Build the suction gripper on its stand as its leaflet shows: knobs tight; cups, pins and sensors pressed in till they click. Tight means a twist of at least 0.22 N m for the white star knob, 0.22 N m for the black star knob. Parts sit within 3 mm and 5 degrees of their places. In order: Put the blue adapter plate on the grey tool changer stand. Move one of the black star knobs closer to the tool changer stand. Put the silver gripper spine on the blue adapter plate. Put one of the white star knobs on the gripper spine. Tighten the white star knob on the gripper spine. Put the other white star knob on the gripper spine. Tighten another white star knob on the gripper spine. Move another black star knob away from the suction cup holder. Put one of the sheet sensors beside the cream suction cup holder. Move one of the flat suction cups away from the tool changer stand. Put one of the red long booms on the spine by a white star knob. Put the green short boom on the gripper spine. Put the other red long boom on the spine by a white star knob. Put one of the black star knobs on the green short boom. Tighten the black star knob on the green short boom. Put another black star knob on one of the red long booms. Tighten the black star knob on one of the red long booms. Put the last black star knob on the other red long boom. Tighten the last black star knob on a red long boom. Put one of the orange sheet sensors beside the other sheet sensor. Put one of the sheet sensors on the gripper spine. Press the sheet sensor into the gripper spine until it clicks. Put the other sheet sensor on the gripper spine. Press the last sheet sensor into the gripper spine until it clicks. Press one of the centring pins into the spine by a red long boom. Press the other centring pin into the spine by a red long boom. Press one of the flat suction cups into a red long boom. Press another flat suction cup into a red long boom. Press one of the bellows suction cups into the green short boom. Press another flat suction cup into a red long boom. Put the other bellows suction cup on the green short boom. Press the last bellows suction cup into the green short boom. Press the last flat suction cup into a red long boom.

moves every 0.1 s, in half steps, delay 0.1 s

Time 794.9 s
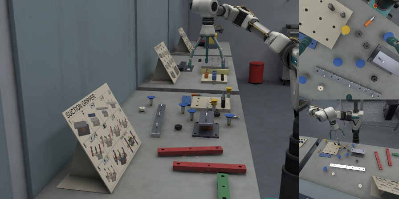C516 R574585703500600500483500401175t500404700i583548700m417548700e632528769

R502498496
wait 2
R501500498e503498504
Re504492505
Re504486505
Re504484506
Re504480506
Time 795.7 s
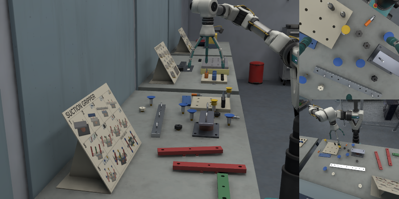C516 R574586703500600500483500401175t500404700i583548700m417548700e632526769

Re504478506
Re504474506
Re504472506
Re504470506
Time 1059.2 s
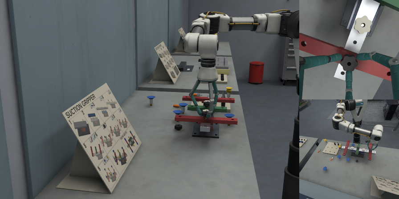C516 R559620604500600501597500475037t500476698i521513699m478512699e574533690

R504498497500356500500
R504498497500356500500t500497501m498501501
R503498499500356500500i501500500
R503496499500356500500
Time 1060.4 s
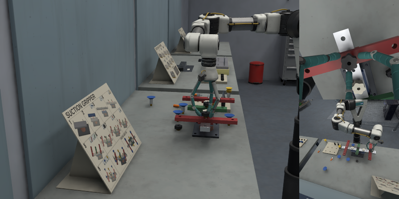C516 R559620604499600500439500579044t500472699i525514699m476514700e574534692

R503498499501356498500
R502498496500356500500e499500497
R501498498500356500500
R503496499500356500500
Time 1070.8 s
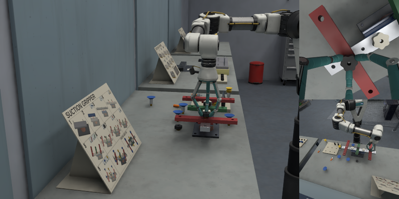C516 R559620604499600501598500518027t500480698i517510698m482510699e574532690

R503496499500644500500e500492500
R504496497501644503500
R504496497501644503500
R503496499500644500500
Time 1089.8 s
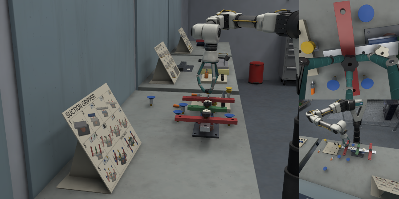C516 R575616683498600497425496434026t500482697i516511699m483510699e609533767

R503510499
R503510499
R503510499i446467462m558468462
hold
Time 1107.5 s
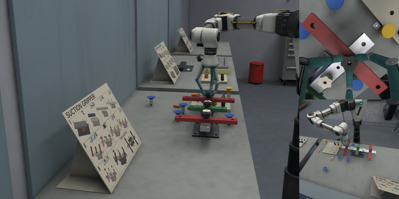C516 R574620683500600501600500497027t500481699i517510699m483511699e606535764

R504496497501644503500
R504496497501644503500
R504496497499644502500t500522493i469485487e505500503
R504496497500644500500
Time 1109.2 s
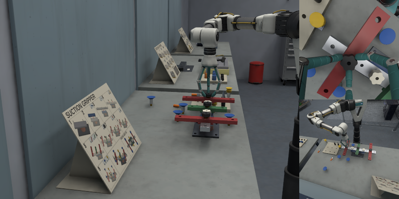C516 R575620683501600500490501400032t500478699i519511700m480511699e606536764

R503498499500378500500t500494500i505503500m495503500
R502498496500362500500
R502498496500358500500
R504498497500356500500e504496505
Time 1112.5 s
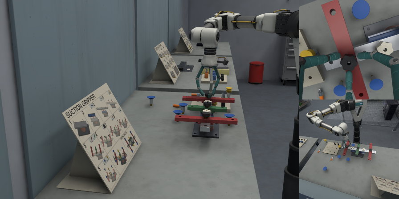C516 R575620683500600500415500448042t500473699i523513700m476514699e606534764

R503498499500586500500t500501500i499499500m501500500
R504498497500618500500t500506499i493496498m506496499e506498505
R503498499501632503500t500515496i482491494m516489495
R504498497501638503500t500524492i470485488m527482489
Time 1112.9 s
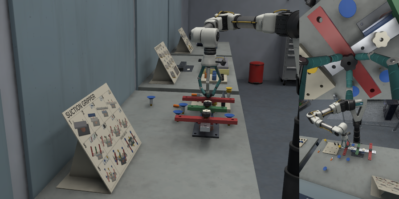C516 R575620683500600500401500484031t500478699i519510699m481512699e607534765

R504498497501638503500t500524491i469484487m528482487
R503498499499640502500m528482487e506500505
R503498499499638502500
R503498499499640502500m528481487
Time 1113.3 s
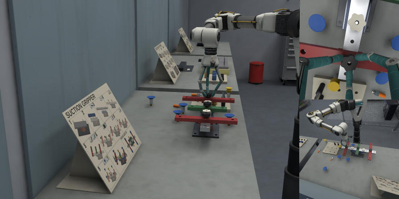C516 R575620683499600500419499559028t500480698i518510699m482511699e607534764

R503498499500638500500i470484487
R503498499500640500500
R503498499500638500500e502500501
R503498499501640503500
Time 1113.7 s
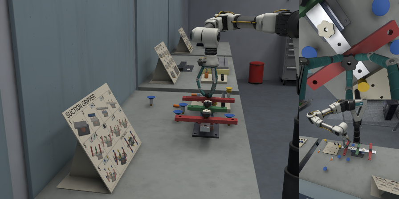C516 R575620683499600500486500599027t500480699i518510699m482511699e606535764

R503498499501638503500
R503498499501640503500
R503498499499638502500e504500505
R503498499499640502500i470485487
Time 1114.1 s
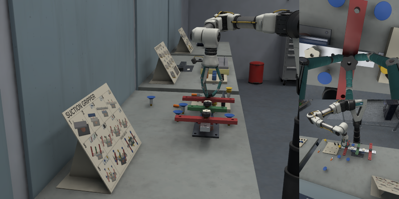C516 R574620683499600501562500579027t500480699i517510699m482511699e606535764

R504498497499638502500
R504498497500640500500
R504498497500638500500
R504498497500638500500e502500501
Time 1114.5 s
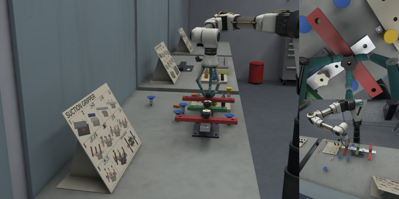C516 R574620683499600501599500511027t500480698i517510699m482510699e606535764

R504496497501632503500
R504496497501596503500
Ri469486487m527480487
R503498499500520500500i468488487
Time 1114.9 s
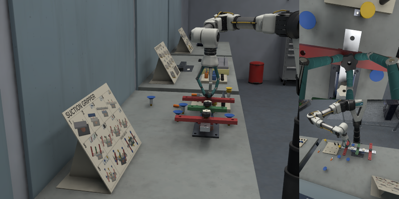C516 R574620683500600501581501441028t500480699i519509699m484512699e606535764

Ri467489487m525478487
hold
hold
R504496497500520500500i467490487m524477487
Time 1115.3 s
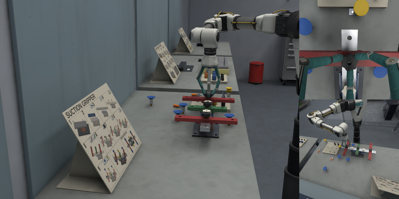C516 R574620683500600501576501435028t500480699i519508699m484512699e606536764

R504496497500538500500
R504496497500554500500
R504498497500556500500
R504498497502542501500i466491487m523476488
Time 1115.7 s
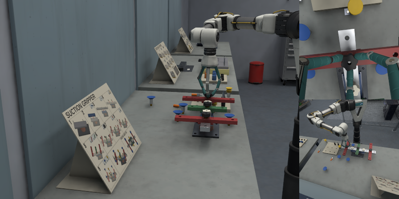C516 R574620683501600501565500424028t500480699i519508699m484512699e606536764

hold
Ri464493487m522474488
hold
hold
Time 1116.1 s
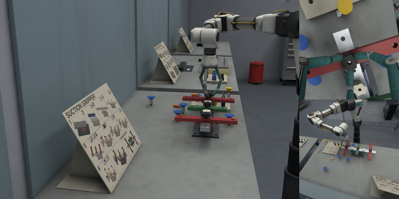C516 R574620683501600502551501414028t500480699i520508699m485512698e605536763

R504496500t500517495i472495491m517480492
R504494500t500506499i490498498m506493498
Rt500499500i501500500m499500500
Rt500499500i501501500m499500500
Rt500499500i501501500m498500500
Rt500499500i502502500m499500500
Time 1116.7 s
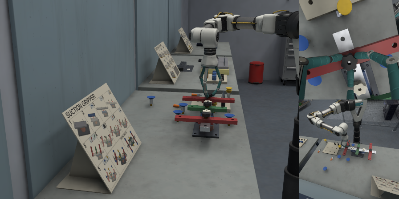C516 R575620683501600502550501413032t500477699i521508700m483514699e606536764

Rt500496500i504503500m496501500
Rt500494500i503504500m494501500
Ri502504500m494500500
R502498496t500498500m497499500
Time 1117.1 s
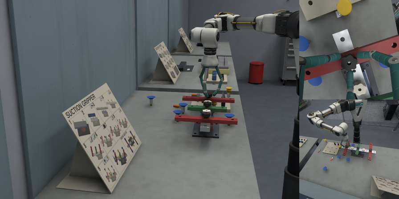C516 R575620683501600502550501413042t500472699i525512700m477515699e606536764

R502482496500494500500
R502456496500486500500t500501500i500501500
R503440517500466500500
R501446550500438500500
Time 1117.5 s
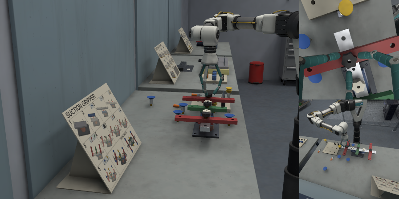C516 R574616683501600502554501416044t500471699i525514700m475514699e606535764

R502470589500418500500e580490563
R501496617500408500500e602496572
R500516632501406498500
R500528637501408498500
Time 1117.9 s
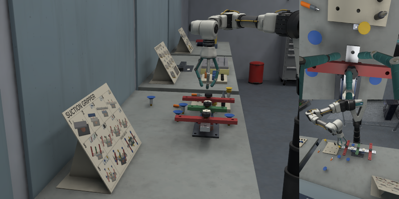C516 R574612698500600501585501448044t500472699i525514700m475514699e616533772

R500532637501410498500
R500534637500410500500
R500532637500410500500
R500534637502410501500
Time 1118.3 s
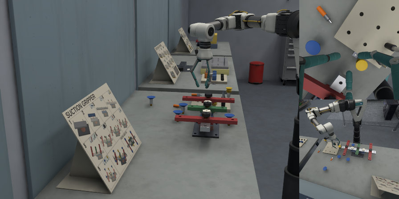C516 R573618721500600501600500497044t500472699i525514700m475514699e634535781

R500532637502410501500
R498534636502410501500e578502519
R500532637500410500500
R500534637500410500500
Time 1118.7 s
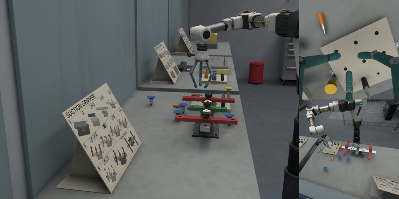C516 R573624744499600501588500547044t500472699i525514700m475514699e648535786

R500532637502412501500
R500532637502412501500
R500532637502410501500
R498532636502410501500
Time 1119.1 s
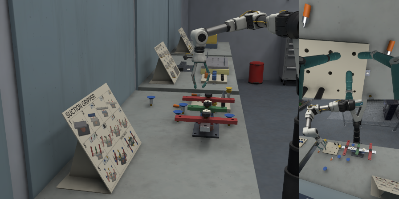C516 R572630767499600501554500584044t500472699i525514700m475514699e656534787

R499534634502410501500
R499536630502412501500
R499536612500420500500
R499536585502434501500
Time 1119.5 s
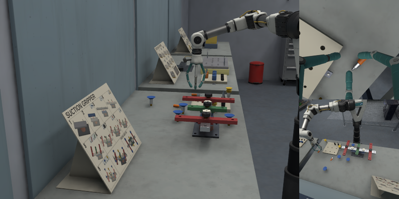C516 R572636790499600500507500600044t500472699i525514700m475514699e658534788

R502528553502454501500
R503516526502474501500
Re498516499
hold
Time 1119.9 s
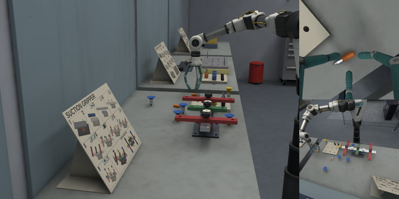C516 R572641799499600500481500598044t500472699i525514700m475514699e655534787

hold
hold
R502518496t500502500i498499500m502499500
R500538496498502499500t500504499i495497499m505497499
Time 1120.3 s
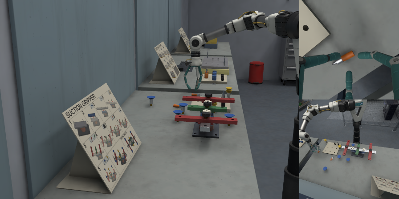C516 R571641799499600501480499598044t500472699i525514700m475514699e656535787

R499552497t500501500i498499500m501499500
R501550498
R501534498
R504516497
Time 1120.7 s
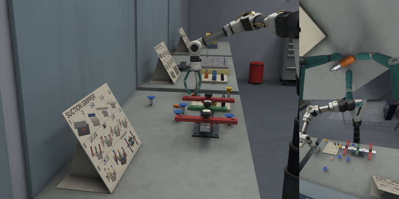C516 R571650799500600500481500598039t500474699i522513700m477513699e652536787

hold
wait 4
R505494496
hold
hold
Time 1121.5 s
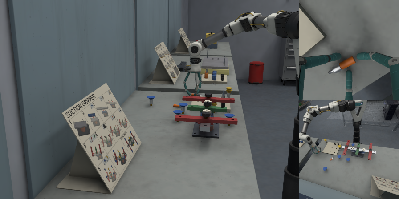C516 R571651799500600500481500598040t500473699i522513700m477513699e651536786

R502496496
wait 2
Rt500503501m503498501
hold
Rt500504501m504498501
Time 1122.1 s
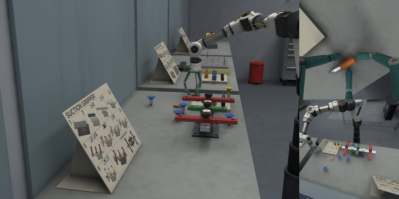C516 R571651799500600500481500598038t500475700i522513700m478512700e651536787

Rt500505500m504498501
Rt500506500m505498501
Rt500506499m505497500
Rt500506499m506497499
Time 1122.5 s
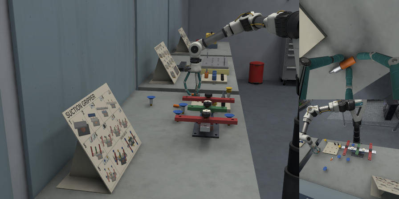C516 R571651799500600500481500598030t500481700i522513700m483510701e651536787

Rm506496499
Rt500503500m506496499
Rt500504500m506496499
Rt500505500m507495498
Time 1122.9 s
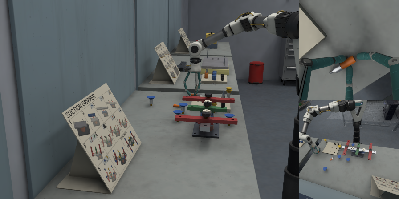C516 R571651799500600500481500598025t500485700i522513700m488508701e651536787

Rt500506499m508493497
Rt500507498m507492497
Rt500508497m506491497
R504494497t500507497m506490497
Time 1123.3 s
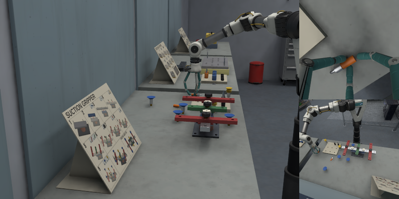C516 R571651799500600500481500598023t500486700i522513700m488508701e651536787

R504490497
R504478497
R502462496
R501454498
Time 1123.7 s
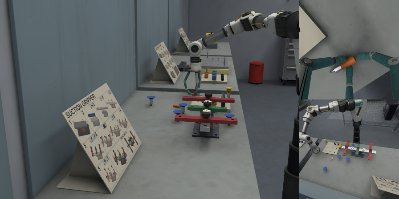C516 R571649799500600500481500598023t500486700i522513700m488508701e651536787

R504452497500502500500
R504462497
R504476497
hold
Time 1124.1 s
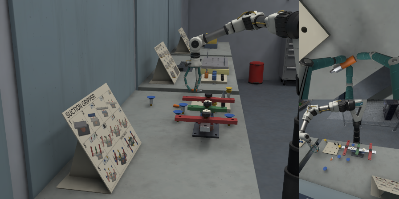C516 R571642799499600500482500598023t500486700i522513700m488508701e654534787

hold
hold
hold
R504488471504512500500
R508482441512526499500
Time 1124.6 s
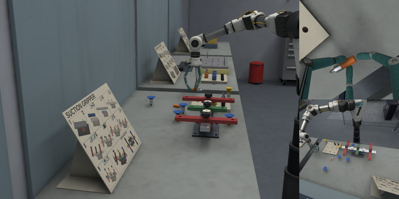C516 R571642799500600500482500598023t500486700i522513700m488508701e655534787

R511472403519540498500
R514468379523552498500e493500501
R513464363526558502500e481506497
R513462361528562503500
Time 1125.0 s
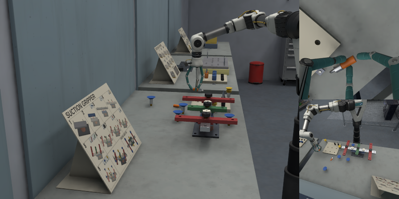C516 R573639787501600508501492600023t500486700i522513700m488508701e656533787

R514462359529562506500
R514462361528562507500
R515464360529560510500
R515464360529560513500
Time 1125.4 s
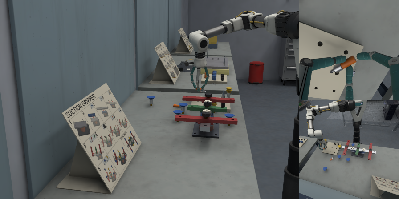C516 R575633764503597523535477591023t500486700i522513700m488508701e648535786

R515464360530560515500
R514464361532560516500
R514464361531558518500e365520431
R515466364530556520500e363518417
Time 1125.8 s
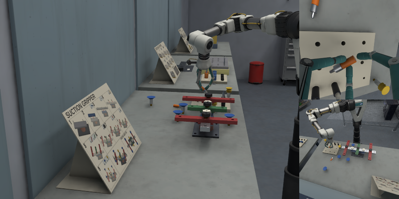C516 R577627742506592538565468569023t500486700i522513700m488508701e630538779

R514470370531554523500
R513476381528550523500e381512403
R512488405526542520500e403506413
R509500433520534517500e429498428
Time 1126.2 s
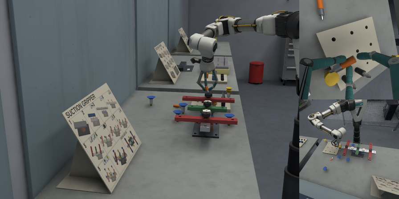C516 R579622721509586551586467539023t500486700i522513700m488508701e606541764

R508506462512522511500e459494457
Re483496480
R503500495
hold
